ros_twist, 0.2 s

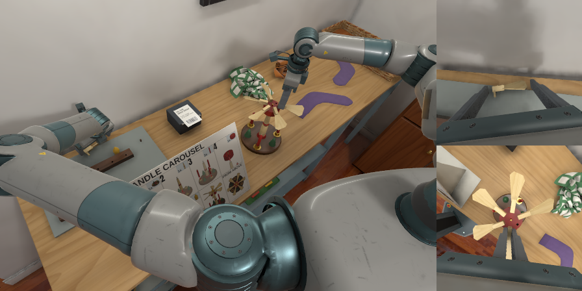R 630 -125 234, 0 -2 -100, 87 -50 1, 11. L 674 623 39, 37 31 -88, 67 -74 2, 117. Base. Camera -1 299 885, 57 -17 -80, -18 -98 9

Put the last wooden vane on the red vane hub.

right_twist: {linear: {x: 0.000, y: 0.000, z: 0.000}, angular: {x: 0.00, y: 0.00, z: 0.00}}
right_gripper: {position: 0.000}
left_twist: {linear: {x: 0.010, y: 0.012, z: -0.026}, angular: {x: 0.00, y: 0.00, z: 0.00}}
left_gripper: {position: 0.117}
cmd_vel: {linear: {x: 0.000, y: 0.000}, angular: {z: 0.00}}
